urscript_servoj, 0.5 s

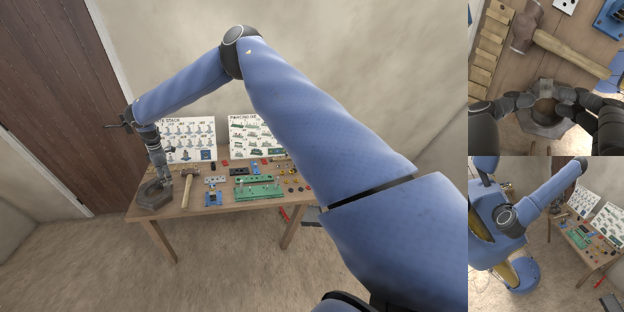R joints 111 -4 -125 82 -57 27 -17, 787 186 911, -2 0 -100, -97 -26 2, 34, tips 0 -29 159, 15 27 160, -15 27 160. Torso joints 672. Base. Head -14 38. Camera 142 -22 1500, 76 -19 -62, -24 -97 0
servoj([1.9409, -0.0778, -2.1736, 1.4347, -0.9917, 0.4642, -0.3038])
rq_move(198)
set_thumb([0.000, -0.029, 0.159])
set_index([0.015, 0.027, 0.160])
set_middle([-0.015, 0.027, 0.160])
set_torso([0.672])
set_base([0.000, 0.000, 0.0000])
set_head([-0.2434, 0.6634])

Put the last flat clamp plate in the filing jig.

servoj([1.9321, -0.0748, -2.1742, 1.4391, -0.9859, 0.4475, -0.2970])
set_base([0.000, 0.000, -0.0003])
